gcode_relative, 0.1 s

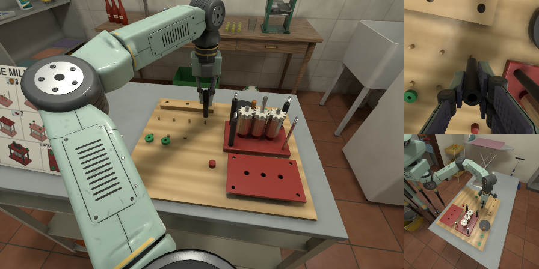R 768 -116 128, 0 0 -100, -13 -99 0, 15. Base. Head -10 45. Camera 237 -14 493, 70 -12 -70, -17 -99 0

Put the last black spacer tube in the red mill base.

G91 G1 X-8.2 Y-4.0 Z18.1 A0.0 B0.0 C0.0 S9.5
